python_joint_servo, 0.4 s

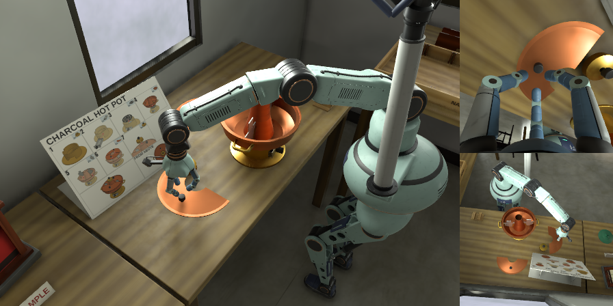R joints -52 61 43 -7 71 137, 414 544 920, 1 0 -100, 12 -99 0, 32, tips 0 -24 147, 21 12 146, -21 12 147. Torso joints 282. Base. Camera -180 1103 1888, 41 -57 -71, -81 -59 0
arm.servo_j([-0.905, 1.065, 0.757, -0.114, 1.232, 2.387])
arm.gripper.move(0.032)
arm.move_thumb(0.000, -0.024, 0.147)
arm.move_index(0.021, 0.012, 0.146)
arm.move_middle(-0.021, 0.012, 0.147)
torso.move(0.282)
base.move(0.000, 0.000, 0.000)

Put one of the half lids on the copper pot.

arm.servo_j([-0.893, 1.112, 0.763, -0.115, 1.177, 2.382])
arm.move_thumb(0.000, -0.024, 0.146)
